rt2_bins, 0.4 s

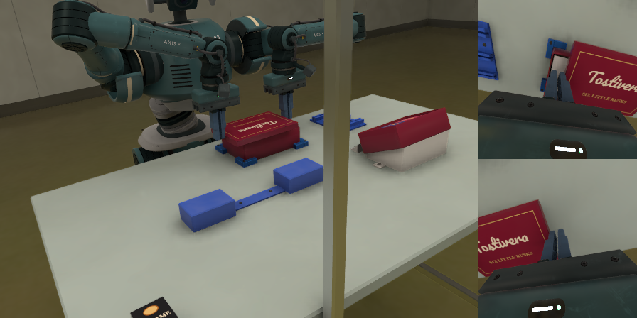R 328 -66 90, 0 -3 -100, -1 -100 3, 5. L 326 152 88, 0 2 -100, 1 -100 -2, 4. Base. Camera 1209 -507 469, -79 44 -42, 52 85 -8

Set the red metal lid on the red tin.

0 109 151 124 128 128 128 236 110 150 124 128 128 128 237 128 128 128
